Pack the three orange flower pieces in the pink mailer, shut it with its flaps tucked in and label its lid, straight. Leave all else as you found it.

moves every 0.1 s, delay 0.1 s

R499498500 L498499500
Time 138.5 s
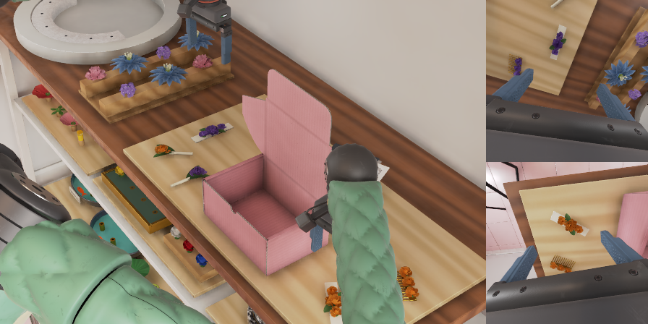C538 R540753502500600500432500573110e533714376 L475732654500600500432500573110e349691658

B495500500
B482500500
B468500500
B460500500
B464500500
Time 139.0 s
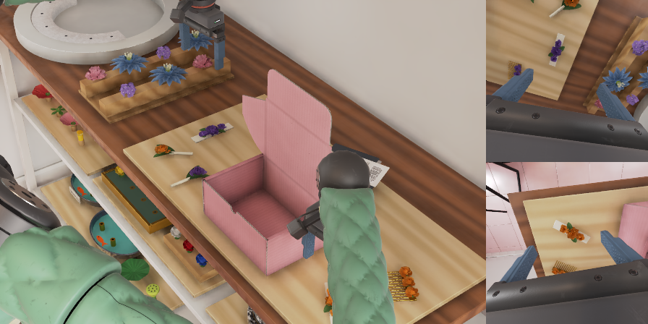C538 R534754496499600500432500573110e528713371 L469733648499600500432500573110e343690654

B477500500
R503503504
hold
hold
hold
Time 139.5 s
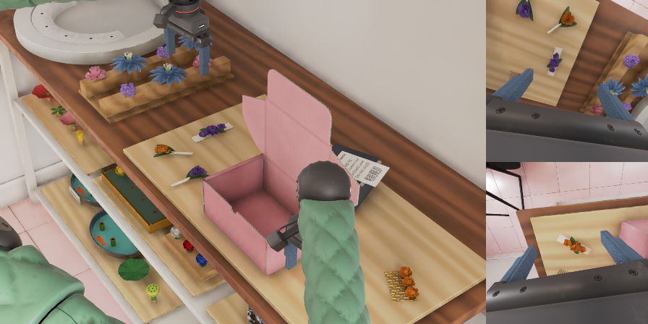C538 R529754491499600500432500573110e521715366 L464733643499600500432500573110e338691647

hold
hold
hold
hold
L502502502
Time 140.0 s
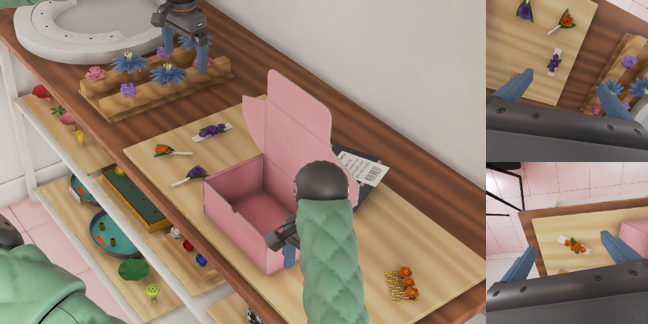C538 R527753490500600500432500573110e521714365 L462731642500600500432500573110e336690647

hold
R500499503500496499463 L497502496500504500467
R509504515498479496500 L493519482500519500500
R518510527497464494460 L491537468500534499460
R521511532497461494461 L490549461500543500460
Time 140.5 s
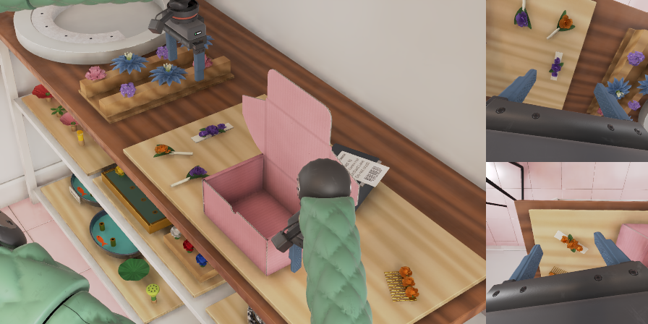C538 R531755494503600499420503560078e522715368 L462737638500600500445500584089e336692647

R517509526497468495500e511505530 L491548461500543500460e500519496
R510505516498480496500e508500520 L492540466499537500461e502515497
R505501508499489497500 L493529474499528500500e503513497
R501499503500495499500 L495516484500517499500e504509498
L497506493500507499500
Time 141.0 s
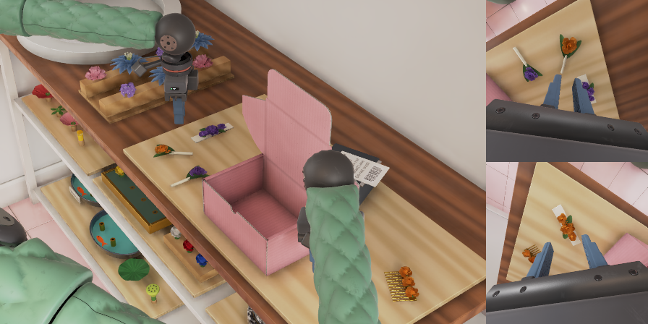C538 R537759504510599497403510522050e526717379 L459758621500600500506500600021e334700646

R499498500
hold
hold
hold
hold
hold
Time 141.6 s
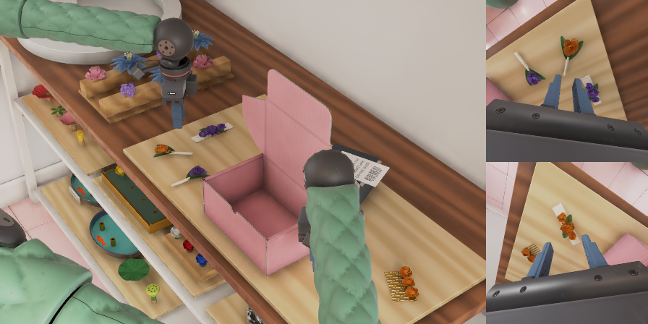C538 R537759504510599498403510521050e526717380 L458759621500600500509500600021e334701645

R498498499 L498498499
R497497499 L497497499
hold
hold
hold
R501521500500501499500 L499522500
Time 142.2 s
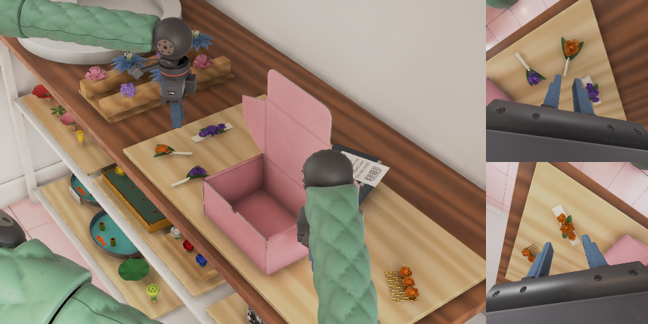C538 R537759504510599498403510521050e526717379 L458759620500600500509500600021e334701646

R504543501501502499500 L499545500500499501500
R504549500500502500500 L499552500
R504536500500502500497 L500538500500500500497
R501526499 L499526500e505511496
R500516498 L499514497501500499497
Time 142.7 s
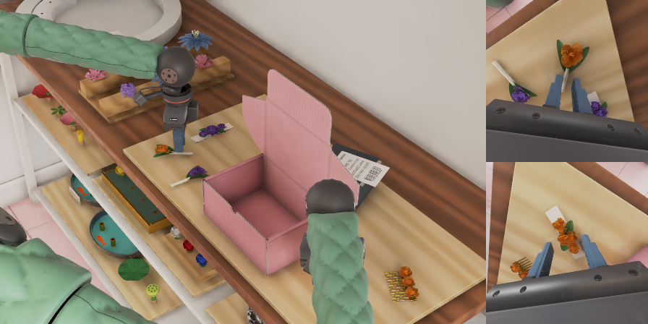C538 R539777505510599497404511524047e524722379 L458779621499600499508501600018e334709643

R500506496501500500497 L500503497
L499499497500500500497
R499501495500500500497
L499498497500500500497
R500499495500500500497
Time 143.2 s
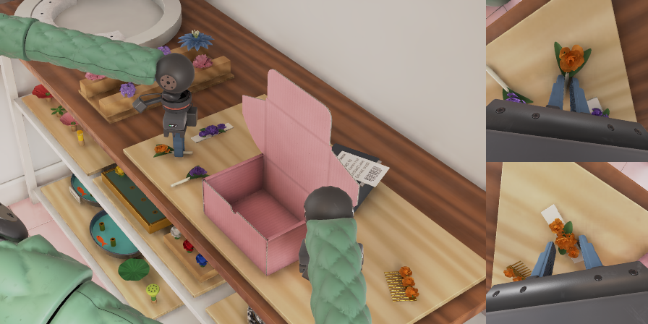C538 R539780506510599498403511524041e524723379 L458781622500600499508501600007e334710643

L500498496500500500497
R501499495500500500497
hold
hold
hold
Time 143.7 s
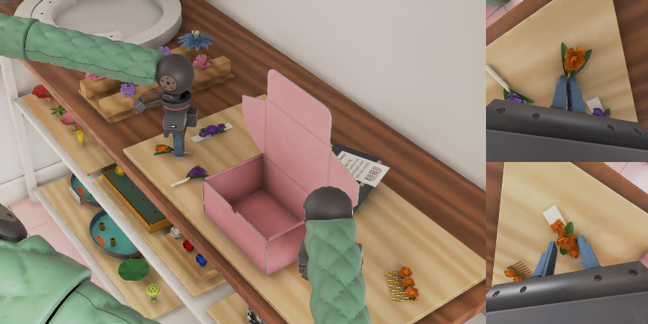C538 R539780505510599498403511524036e523723378 L458781621500600500508500600004e334710643

R501500495500501500497 L500498498500500500508
hold
hold
hold
R501501495500500500497
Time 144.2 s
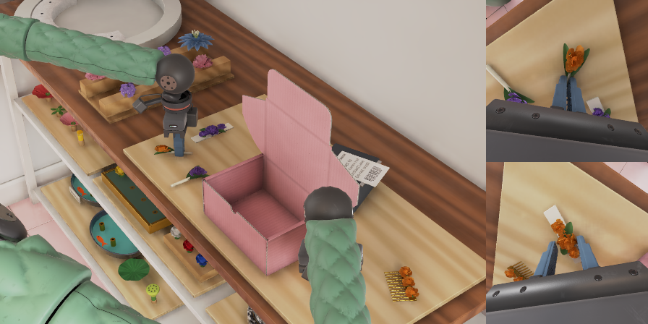C538 R539780505510599498404511524034e523723378 L458781621500600499508501600004e334710643

hold
hold
hold
hold
R501500495500500500497 L500498497
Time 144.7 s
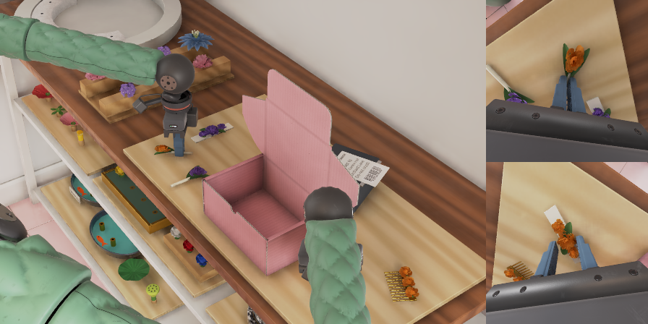C538 R539780505510599498403511524032e523723378 L458781621500600499508501600004e334710643

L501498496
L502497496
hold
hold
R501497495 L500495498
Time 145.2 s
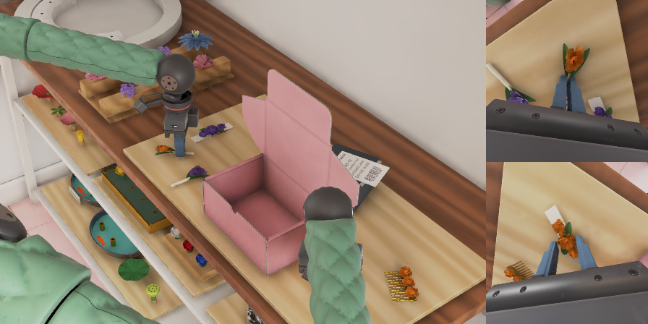C538 R539780505510599498403510523031e523723378 L458781620500600499508501600004e335710643

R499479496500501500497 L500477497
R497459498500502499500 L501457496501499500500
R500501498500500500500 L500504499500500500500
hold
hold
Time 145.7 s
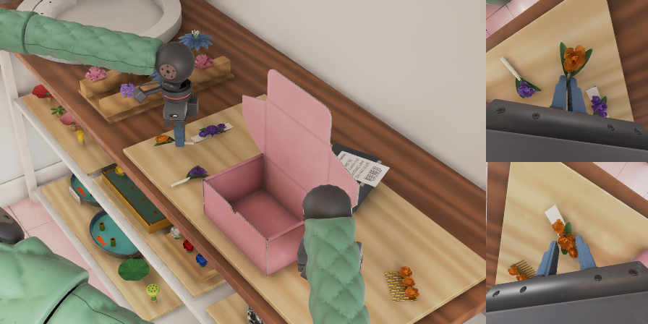C538 R539777504511599499403511524030e523722377 L458778620500600499508501600005e335708644

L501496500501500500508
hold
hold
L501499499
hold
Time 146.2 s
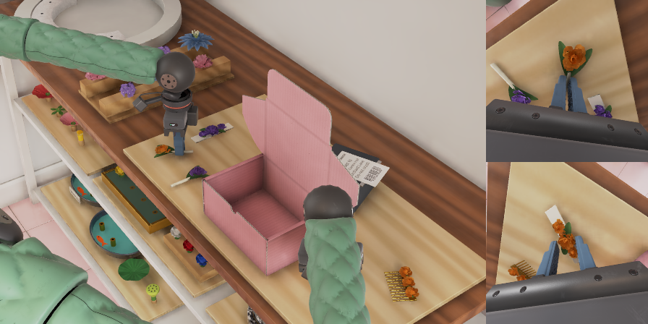C538 R539778504511599498404511524029e523722378 L458780620500600500508500600006e335711643

hold
R499502500 Le503498500
Re500503509 L500499499e503496499
Re500500509 Le502496498
Re499496508 L500499499e503495497
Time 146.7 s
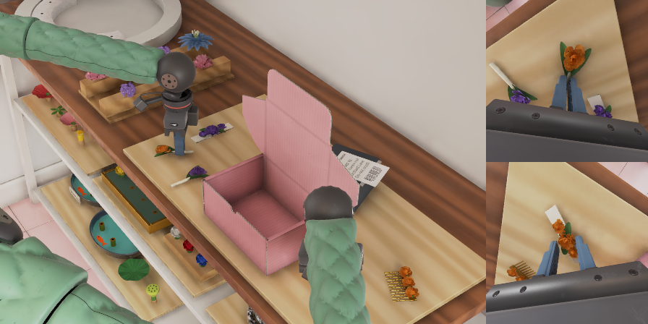C538 R539779504510599498403511524029e523722378 L458780620499600499508501600005e335709643

R499498500500500500500e499492507 Le504492497
Re498490507 Le505490496
Re497490507 Le506490496
Re497489507 L498500500e506490495
Re497489507 Le506490495
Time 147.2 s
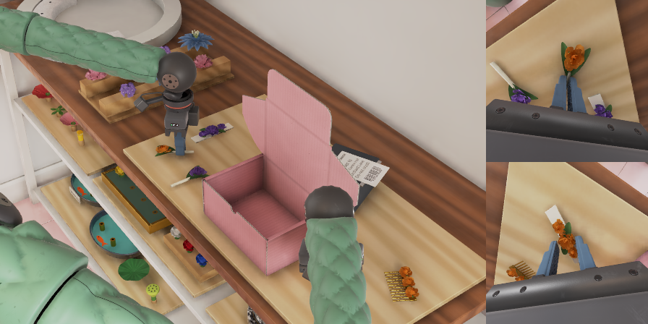C538 R539779504510599498403510524029e522717379 L459779620499600500508500600005e335704642

Re498490507 L499500499e507491495
Re498491507 Le507491496
Re498493507 Le506493496
Re498494507 L499498500500500499508e506494496
R499498500 Le506496497
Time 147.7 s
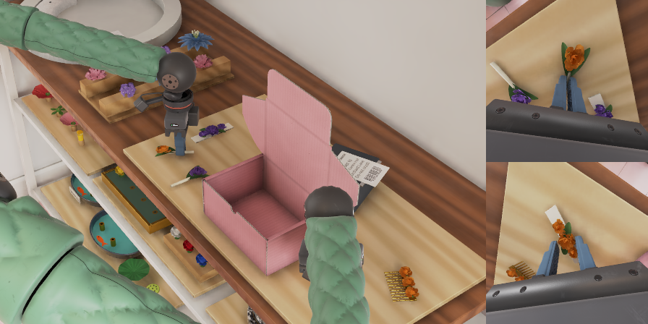C538 R539779504510599498403510524029e521710380 L459780620500600500508500600004e336699640

hold
hold
hold
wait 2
R498498500500500500514
hold
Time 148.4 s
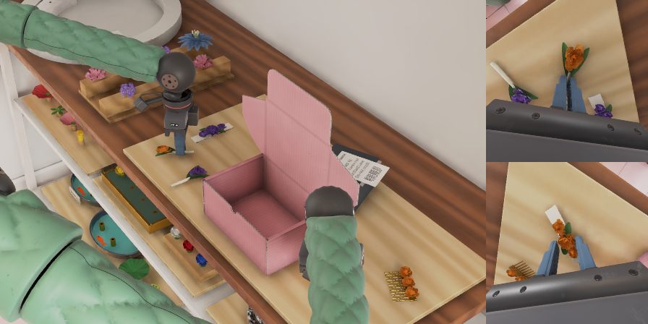C538 R539779504510599498403510524029e520709380 L459779620500600500508500600004e336697640

hold
hold
R499499500
R499502499
R500504498500500500497
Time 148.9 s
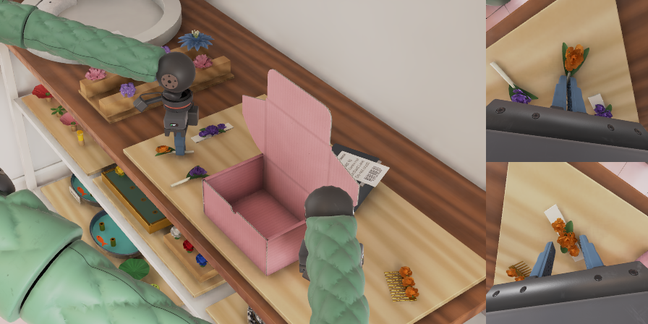C538 R539779504510599498403510524043e520709380 L459779620500600500508500600004e336697640

R500503498
R499500499500500500497
hold
R499499500500500499497
hold
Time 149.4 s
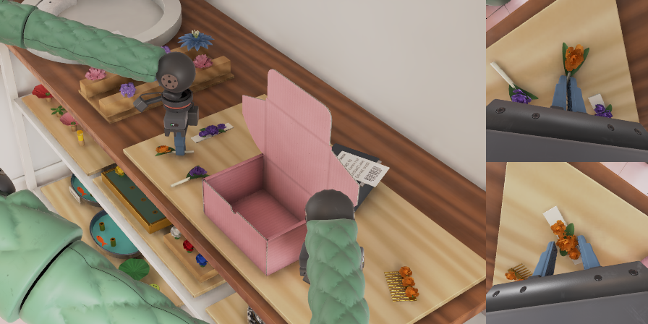C538 R539780504510599498403510524036e520709380 L459779620500600500508500600004e336697640

R499499500500500500500
hold
R499499500500500500497
hold
hold
R496477500 L499478499
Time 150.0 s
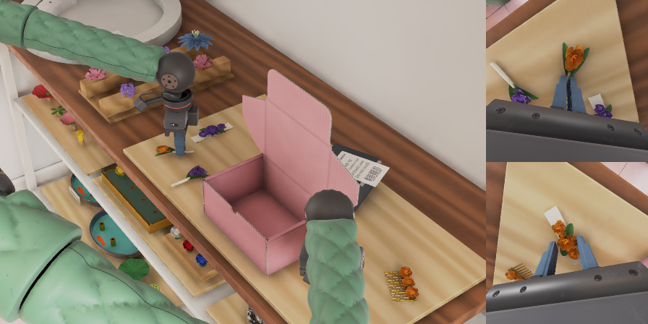C538 R539780504510599498403510524034e520709380 L459779620500600500508500600004e336697640

R494456502500501500497 L501457498500499500500
R490447509501506499500 L506449492501496501500
R486454516501512499500 L512458483502493501500e522487501
R482460528502520498500 L521467472503490501500
R478467538502527497500 L528474465504487501500
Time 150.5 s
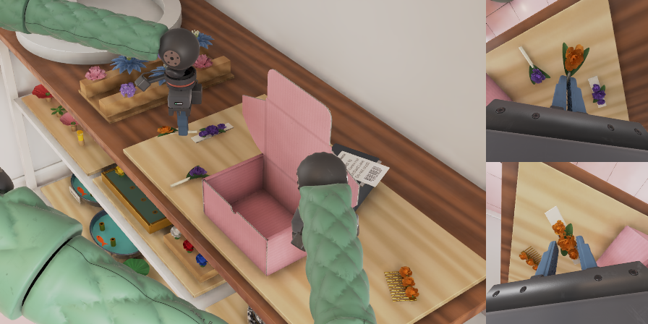C538 R535760509511599498407511535032e523705382 L462761615499600502501498600004e339691642

R474476546503531497497e502529557 L531482459504485502500
R472481550503533497500e500529562 L531485461505485501500
R470489551504534497500e504515563 L521489471504489501500
R470493551504534496500e510497562 L510493484502494500500
R475498542503528497500e511487552 L501497495
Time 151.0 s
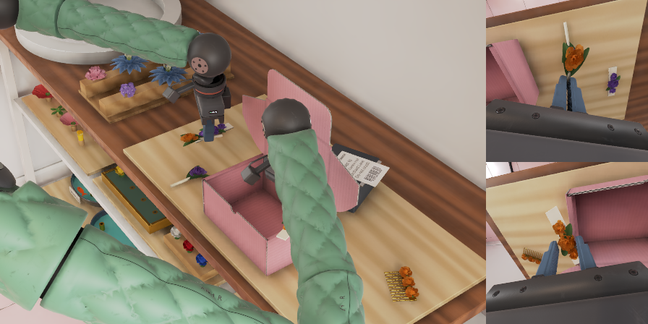C538 R522751533515599497441512580030e524714408 L477753598496600508479491597004e360691637

R479499534502522498500e506492543
R487500520502514499497e501500527
R493500509501507499500e498505515 L499499499500499500500
R498499502 L500499499
L500499499500500500500
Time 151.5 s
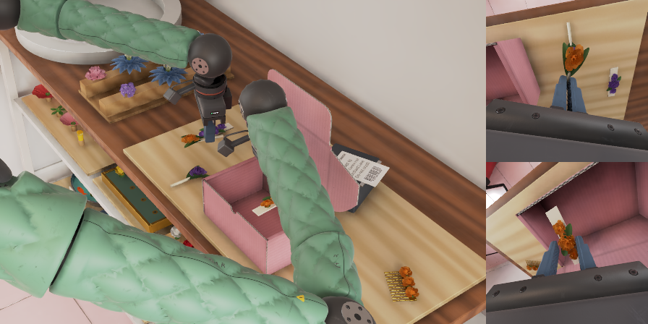C538 R514751545517598495467511594029e527712424 L477753597496600508477491597004e361691637

hold
hold
hold
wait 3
R500499499 L498499501
hold
